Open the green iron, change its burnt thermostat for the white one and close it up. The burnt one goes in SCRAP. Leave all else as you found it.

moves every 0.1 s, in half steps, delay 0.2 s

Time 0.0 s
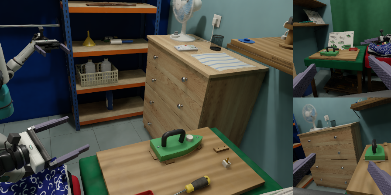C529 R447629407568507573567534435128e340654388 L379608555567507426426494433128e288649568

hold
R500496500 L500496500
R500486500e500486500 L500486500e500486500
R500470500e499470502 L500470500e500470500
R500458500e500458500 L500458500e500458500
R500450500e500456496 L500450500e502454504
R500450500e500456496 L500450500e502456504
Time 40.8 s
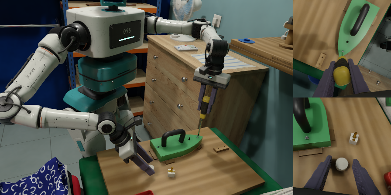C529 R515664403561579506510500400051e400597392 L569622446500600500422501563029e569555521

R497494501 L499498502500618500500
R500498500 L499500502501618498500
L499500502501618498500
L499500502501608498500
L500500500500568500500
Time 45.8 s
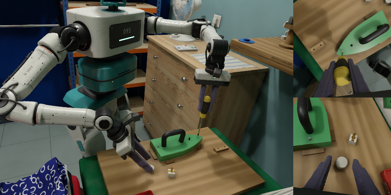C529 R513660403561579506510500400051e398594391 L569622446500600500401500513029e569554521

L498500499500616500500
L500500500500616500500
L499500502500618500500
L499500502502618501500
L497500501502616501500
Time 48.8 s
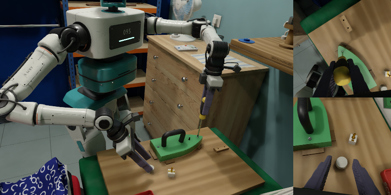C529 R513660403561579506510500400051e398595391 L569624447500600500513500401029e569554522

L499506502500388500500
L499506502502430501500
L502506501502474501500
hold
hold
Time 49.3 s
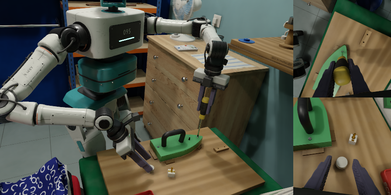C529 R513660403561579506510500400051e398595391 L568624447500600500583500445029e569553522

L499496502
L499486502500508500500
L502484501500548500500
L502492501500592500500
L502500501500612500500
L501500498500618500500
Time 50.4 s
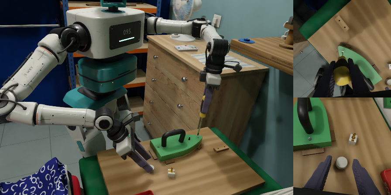C529 R513660403561579506510500400051e398595391 L569622447500600501475501403029e569554522

L499500497499618502500
L498500499499618502500
L498498499500618500500
L498498499500618500500
L499500497500616500500
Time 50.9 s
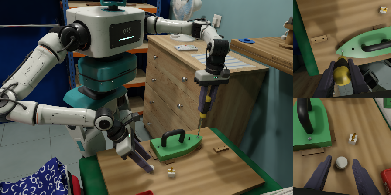C529 R513660403561579506510500400051e398594391 L569622446500600500402500480029e569554521

L500500500500616500500
L497500501500618500500
L497500501502618501500
L498500499502618501500
L498500499500616500500
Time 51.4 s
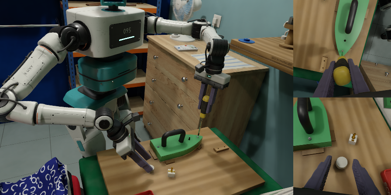C529 R513660403561579506510500400051e398594391 L569622446500600500438500579029e569555521

L499500502500616500500
L501500503500618500500
L499500502500610500500
L499510502500568500500
L500518500500516500500
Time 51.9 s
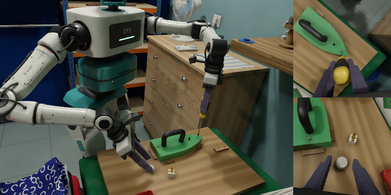C529 R513660403561579506510500400051e398594391 L568622446500600500543500590029e569556521

L501514498500454500500
L501506498500406500500
L501506498500386500500
L503504499500382500500e499496497
L503504499500380500500
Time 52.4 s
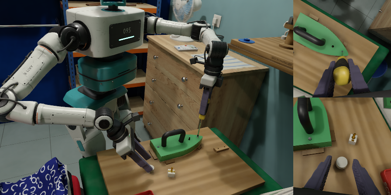C529 R513660403561579506510500400051e398594391 L568624446500600500538500592029e569557521

L503504499500380500500
L503504499501382498500
L502504501501382498500
L502504501499380497500
L503504502499380497500
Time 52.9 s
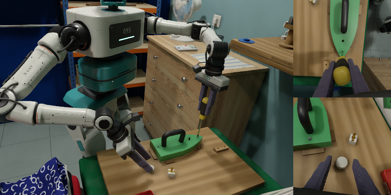C529 R513660403561579506510500400051e398594391 L569624446499600501434499576029e569556521

L503504502500380500500
L503504502500380500500
L502504501501382498500e499492497
L501504503501382498500
L501504503501380498500
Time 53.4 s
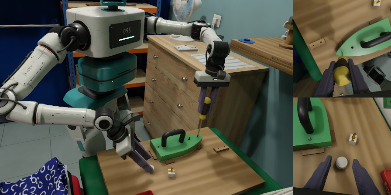C529 R513660403561579506510500400051e398594391 L569624446499600500403499474029e569556521

L501504503501382498500
L501504503501382498500
L501504503501382498500
L501504503500382500500
L501504503500382500500
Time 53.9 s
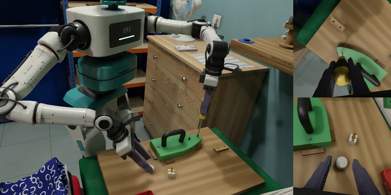C529 R513660403561579506510500400051e398594391 L569624447500600500480500402029e569555522

L499504502501380498500
L499502502503388499500e497490493
L500494500502432501500
L502486501500484500500
L502484501500544500500
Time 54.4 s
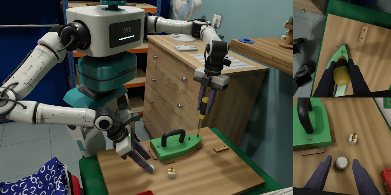C529 R513660403561579506510500400051e398594391 L568624447500600500578500437029e569554522

L500492500500592500500
L500500500500614500500
L503500499500618500500
L503500499500616500500
L501500498500616500500
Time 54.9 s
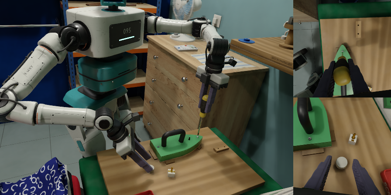C529 R513660403561579506510500400051e398594391 L569622447500600500540500408029e569553522

L499500497500618500500
L499498497500618500500
L501498498499618502500
L500500500499618502500
L500500500500616500500
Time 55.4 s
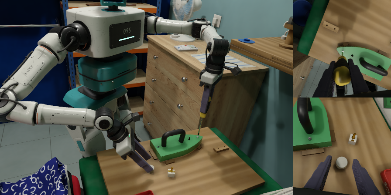C529 R513660403561579506510500400051e398594391 L569622447500600501436501423029e569554521

L499500497500616500500
L498500496500618500500
L498500499500618500500
L497500501500618500500
L497500501501618503500
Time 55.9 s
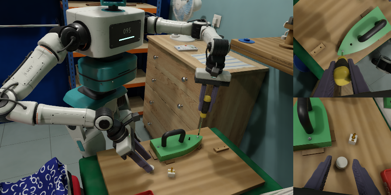C529 R513660403561579506510500400051e398594391 L569622446500600500403500523029e569555521

L498500499502618501500
L498500499500616500500
L499498502500616500500
L501498503500618500500
L499500502500618500500
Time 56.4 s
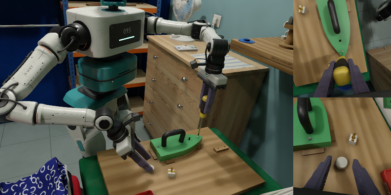C529 R513660403561579506510500400051e398594391 L568622446500600500478500598029e569556521

L499500502500610500500
L499498502500568500500
hold
L500500500
L501500498500500500500
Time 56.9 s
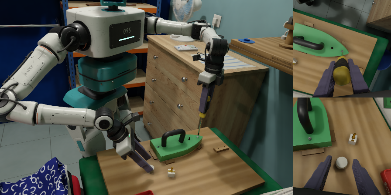C529 R513660403561579506510500400051e398594391 L568622447500600500567500574029e569556522

hold
hold
L499512502
L499520502500492500500
L500516500500450500500
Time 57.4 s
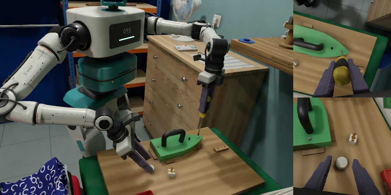C529 R513660403561579506510500400051e398594391 L568622446500600500568500573029e569556522

L500506500500406500500
L501506498500386500500
L501506498500382500500e499496497
L501506498500382500500
L503506499500382500500
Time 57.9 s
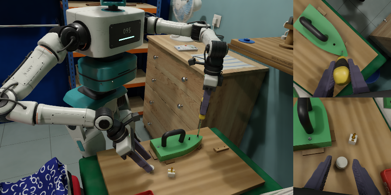C529 R513660403561579506510500400051e398594391 L568624446500600500517500599029e569558521

L502506501500382500500
L502506501501382498500
L502506501501382498500
L502506501500382500500
L503506502500380500500
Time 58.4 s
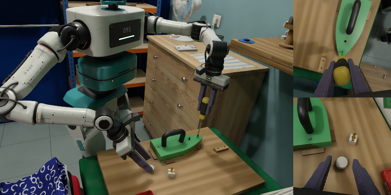C529 R513660403561579506510500400051e398594391 L568624446500600500419500559029e569557521

L501506503501380498500
Re501500498 L501506503501382498500e501494503
L501506503501382498500
L501506503500382500500
L501506503500382500500
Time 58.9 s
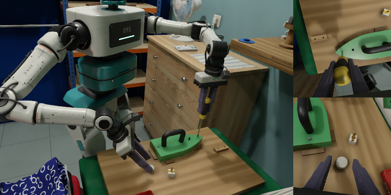C529 R513660403561579506510500400051e398594391 L569624446500600500411500454029e569556521

L501506503500382500500
L501506503502382501500
L499506502502382501500
L499506502501380498500
L499506502501382498500
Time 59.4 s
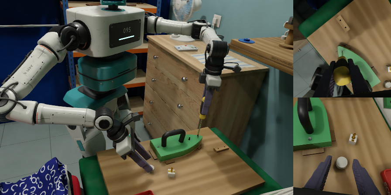C529 R513660403561579506510500400051e398594391 L569624447500600500502500400029e569556522

L499504502500390500500
L499496502500430500500
L500488500502482501500
L502486501502544501500
L500492500500594500500
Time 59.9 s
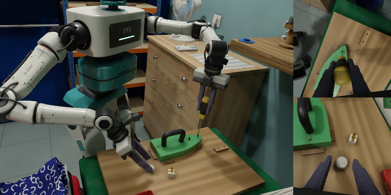C529 R513660403561579506510500400051e398594391 L568624447500600500583500444029e569556522

L501498498500614500500
L503500499500616500500
L501500498500618500500
L500500500499618502500
L501500498499616502500
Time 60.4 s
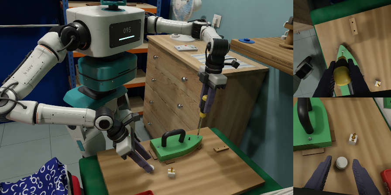C529 R513660403561579506510500400051e398594391 L569622447500600501519501402029e569555522

L501500498500616500500
L499500497500618500500
L498500499500618500500
L500498500500618500500
L500498500500618500500
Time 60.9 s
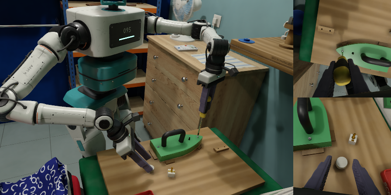C529 R513660403561579506510500400051e398594391 L569622447500600501421500439029e569556521

L499500497499618502500
L498500499499616502500
L498500499500616500500
L498500499500618500500
L497500501502618501500
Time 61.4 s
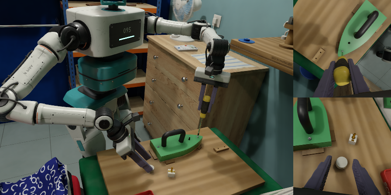C529 R513660403561579506510500400051e398594391 L569622446500600500410500544029e569556521

L499500502502618501500
L499500502500618500500
L499498502500616500500
L499498502500616500500
L499502502500610500500
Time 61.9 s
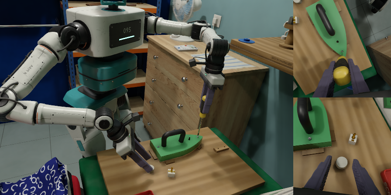C529 R513660403561579506510500400051e398594391 L568622446500600500500500600029e569557521

L500512500500568500500
L500518500500516500500
L500512500500454500500
L500508500500406500500
L501506498500386500500
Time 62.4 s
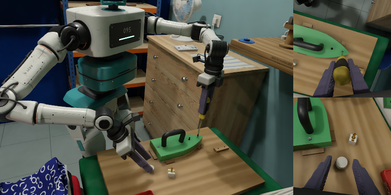C529 R513660403561579506510500400051e398594391 L568623447500600500566500575029e569558522

L501506498500382500500
Re501500498 L501506498500382500500e499494497
L503506499500380500500
L503506499500380500500
L502506501500382500500
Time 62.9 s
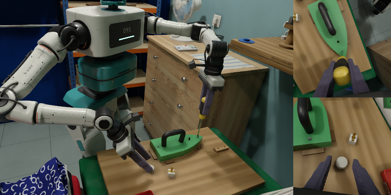C529 R513660403561579506510500400051e399594391 L568624446500600500473500596029e569557521

L502506501501382498500
L502506501501380498500
L503506502500380500500
L502506504500380500500
L501506503501380498500
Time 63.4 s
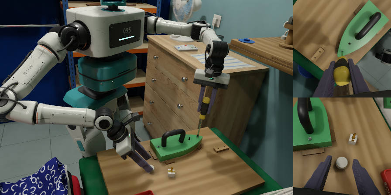C529 R513660403561579506510500400051e399594391 L568624446500600500402500519029e569557521

L501506503501380498500
L501506503500382500500
L501506503500382500500
L501506503502380501500
L501506503502380501500
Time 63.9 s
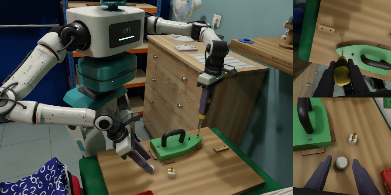C529 R513660403561579506510500400051e398594391 L569624447500600500440500420029e569557522

L499506502503380499500
L499506502501380498500
L499506502500382500500e501494503
L499506502500390500500
L499506502502430501500
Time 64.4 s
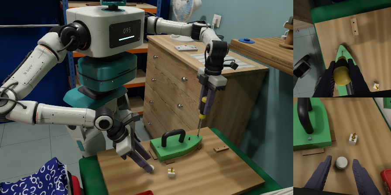C529 R513660403561579506510500400051e398594391 L568623447500600500545500411029e569557522

L500506500502474501500
hold
L499506502500498500500
hold
hold
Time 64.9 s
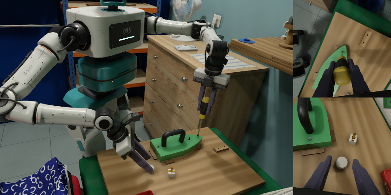C529 R513660403561579506510500400051e398594390 L568623447500600500584500445029e569556522

L502494501
L502486501502508501500
L502486501500548500500
L500494500500592500500
L501498498500612500500
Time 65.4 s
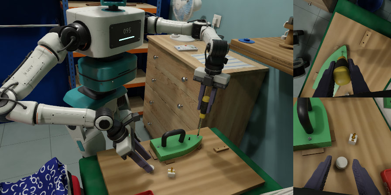C529 R513660403561579506510500400051e398594390 L569622447500600501583500444029e569555522

L501500498500618500500
L501500498500618500500
L500500500500618500500
L501500498499618502500
L501500498499616502500
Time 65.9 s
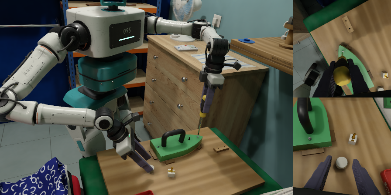C529 R513660403561579506510500400051e398594390 L569621447500600501497501400029e569555522

L501500498500616500500
L498498499500618500500
L498498499500618500500
L498500499500618500500
L498500499500618500500
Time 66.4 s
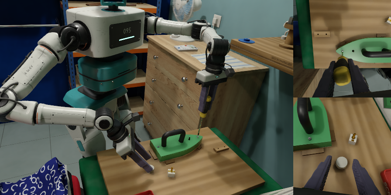C529 R513660403561579506510500400051e398594390 L569621446500600500409500458029e569556521

L498500499500616500500
L500500500500616500500
L500500500502618501500
L498498499502618501500
L497498501499618502500
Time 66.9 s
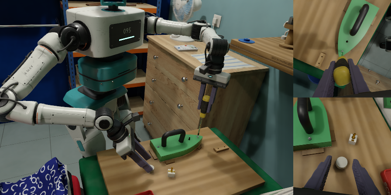C529 R513660403561579506510500400051e398594390 L569622446501600500422500563029e569557521

L499500502499618502500
L499500502500616500500
L499500502501616498500
L499502502500610500500
L500510500502568501500
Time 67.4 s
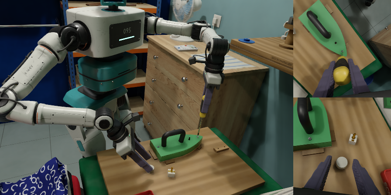C529 R513660403561579506510500400051e398594390 L568621446500600500522500598029e569557522

L500518500500516500500
L500514500500454500500
L500508500500406500500
L501506498500386500500
L501506498500382500500
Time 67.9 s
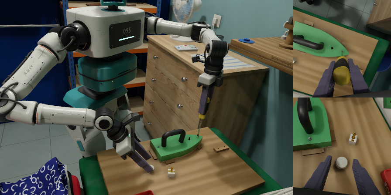C529 R513660403561579506510500400051e398594390 L568623447500600500556500583029e569558522

L503506499500382500500
L503506499500382500500
L502506501500380500500
L502506501501380498500e502496501
L502506501501382498500
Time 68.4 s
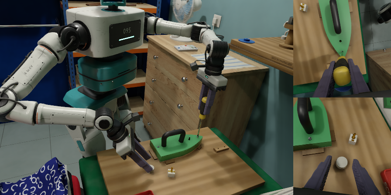C529 R513660403561579506510500400051e398594391 L568623446500600500453500588029e569558521

L502506501501382498500
L502506501500380500500
L503506502500380500500
L502506504501382498500
L501506503501382498500
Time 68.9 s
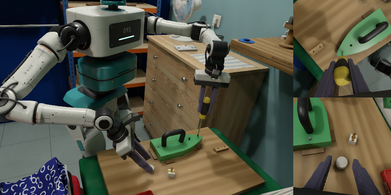C529 R513660403561579506510500400051e399594391 L569623446500600500400500496029e569558521

L501506503501380498500
L501506503500380500500
L501506503500382500500
L501506503500382500500
Re501500498 L499506502502380501500e500494500
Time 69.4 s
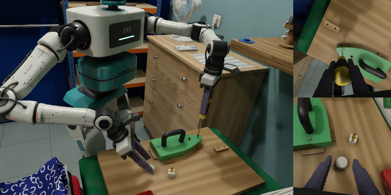C529 R513660403561579506510500400051e399594391 L569623447500600500459500409029e569558522

L499506502502380501500
L499506502501382498500
L499506502501390498500
L499506502500430500500
L501506503502474501500
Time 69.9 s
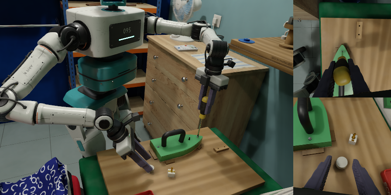C529 R513660403561579506510500400051e399594390 L568623447500600500563500423029e569557522

hold
hold
L499498502
L499488502500502500500
L500470500500512500500
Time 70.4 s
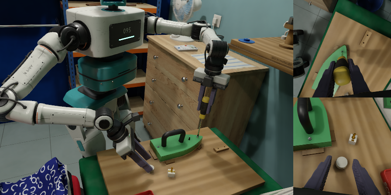C529 R513660403561579506510500400051e399594390 L568623447500600500584500445029e569557522

L500454500500530500500
L501446498500562500500
L503446499500590500500
L503446499500606500500
L497448498500610500500
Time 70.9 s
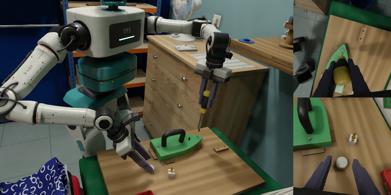C529 R513660403561579506510500400051e399594390 L568615447500600500567500426029e569553522

L485458493500610500500
L473468487500610500500
L456482479500610500500
L442494472500610500500
L434500470500610500500
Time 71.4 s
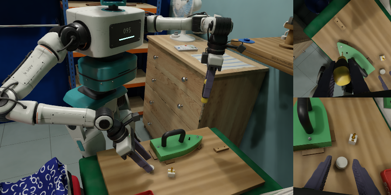C529 R513660403561579506510500400051e399594390 L566602445500600500472500404029e567547519

L431500470500610500500
L431500470499612502500
L431500470501610503500
L431500470499610502500
L431500470500610500500
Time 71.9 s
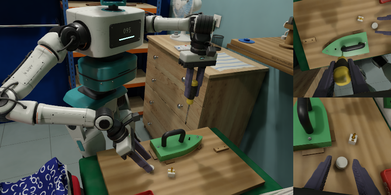C529 R513660403561579506510500400051e399594390 L548602438500600500403500477029e562547510

L433500471500610500500
L435500472499610502500
L442500475499610502500
L455500481500610500500
L473498490500610500500
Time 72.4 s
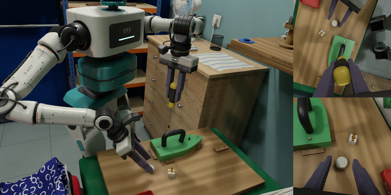C529 R513660403561579506510500400051e399594390 L529602430500600500431500572029e554548499

L489500498499610502500
L497506501499612502500
L499516502500612500500
L499530502500610500500
L499542502500610500500
